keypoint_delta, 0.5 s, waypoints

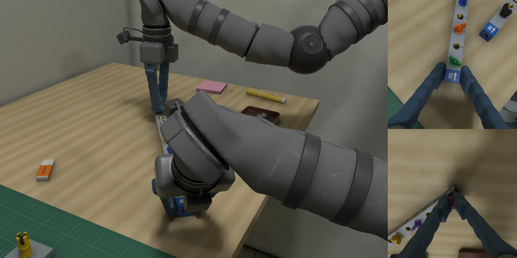R -79 361 831, 0 100 0, 29 0 96, 4. L -12 387 487, -11 81 58, 98 0 19, 24. Camera 1207, 1 46 89, 100 -1 0

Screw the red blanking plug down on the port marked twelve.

R500499500466500500534500500 L500500500476499496524499505
